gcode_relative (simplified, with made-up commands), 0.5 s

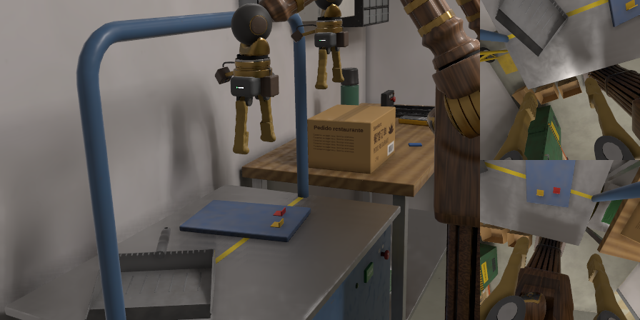R 431 -19 373, 0 0 -100, 0 -100 0, 100. L 396 448 330, 2 0 -100, -4 -100 0, 83. Camera -117 1374 581, 49 -83 -26, -87 -50 -5

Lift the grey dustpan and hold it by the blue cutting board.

T1 G91 G1 X-0.5 Y0.3 Z0.3
T2 G91 G1 X39.8 Y-1.4 Z-97.7 A3.7 B-11.5 C-22.2 S62.2
